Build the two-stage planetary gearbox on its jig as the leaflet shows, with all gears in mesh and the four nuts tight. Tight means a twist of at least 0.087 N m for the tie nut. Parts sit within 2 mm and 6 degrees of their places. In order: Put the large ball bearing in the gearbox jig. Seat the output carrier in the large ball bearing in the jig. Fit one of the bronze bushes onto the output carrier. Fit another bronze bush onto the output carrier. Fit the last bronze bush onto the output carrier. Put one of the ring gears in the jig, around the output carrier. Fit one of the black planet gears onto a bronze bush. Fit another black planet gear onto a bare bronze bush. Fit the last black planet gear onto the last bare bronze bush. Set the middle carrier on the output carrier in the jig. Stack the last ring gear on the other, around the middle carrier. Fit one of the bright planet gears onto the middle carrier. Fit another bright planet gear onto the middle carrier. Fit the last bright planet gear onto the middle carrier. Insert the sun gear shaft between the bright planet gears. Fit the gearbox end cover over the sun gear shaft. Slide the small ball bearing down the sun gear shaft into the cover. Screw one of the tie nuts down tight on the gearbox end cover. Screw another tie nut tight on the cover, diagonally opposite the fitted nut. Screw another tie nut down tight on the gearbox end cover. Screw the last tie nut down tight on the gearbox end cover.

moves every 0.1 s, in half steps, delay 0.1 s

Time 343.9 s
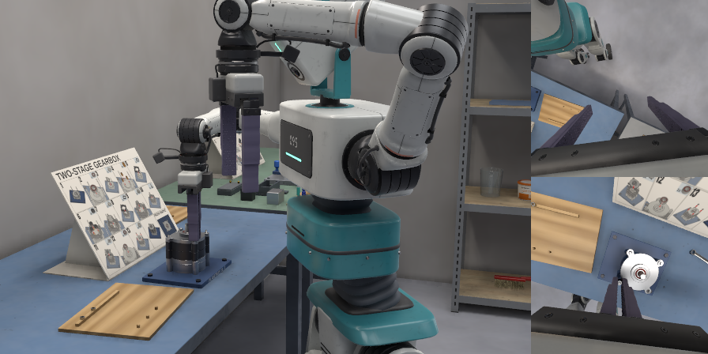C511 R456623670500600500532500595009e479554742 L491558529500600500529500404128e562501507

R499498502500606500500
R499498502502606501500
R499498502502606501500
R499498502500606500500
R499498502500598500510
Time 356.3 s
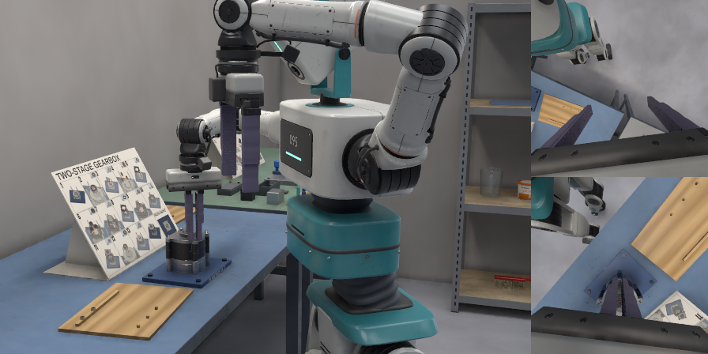C511 R456623670500600500400500490009e479555742 L491558530500600500529500404128e561501507

R498500499500606500500 Le503496507
R498500499500606500500
R498500499499606502500
R498500499499606502500
R498500499499606502500
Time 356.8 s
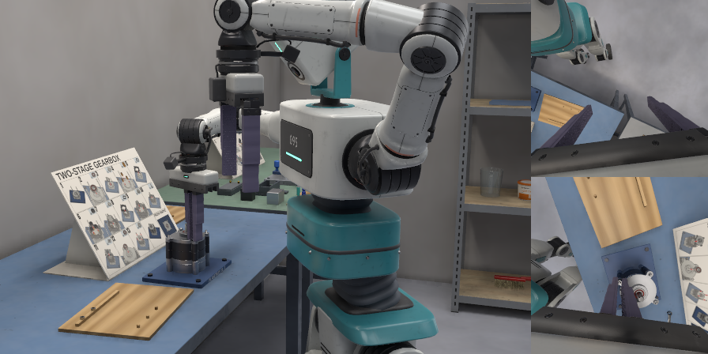C511 R456623670500600500439500579009e479555742 L491558530500600500529500404128e562501507

R497500501500606500500
R497500501500606500500
R497500501500608500500e501496498
R497500501502604501500
R497500501502582501500
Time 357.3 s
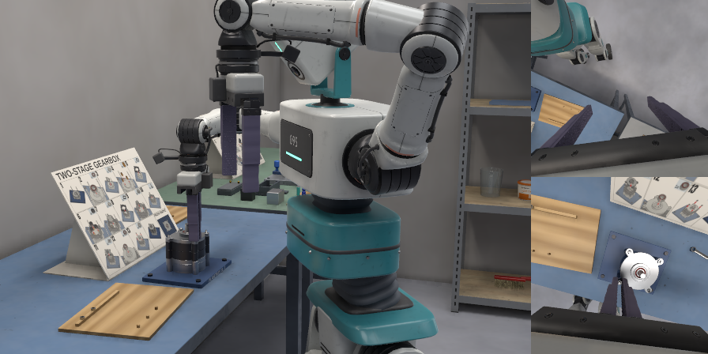C511 R456623670500600500534500594009e478555741 L491558530500600500529500404128e562500507

R497500501501558503500
R497500501499548502500
R499500502500548500500
R499500502500548500500
R500500500500546500500
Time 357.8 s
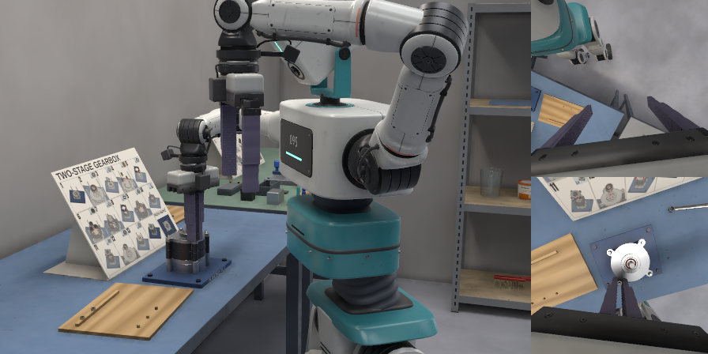C511 R455623670500600500574500567010e479555742 L491558530500600500529500404128e562500507

R500500500500546500500
R500500500500542500500
R500500500500526500500
R500500500500510500500
hold
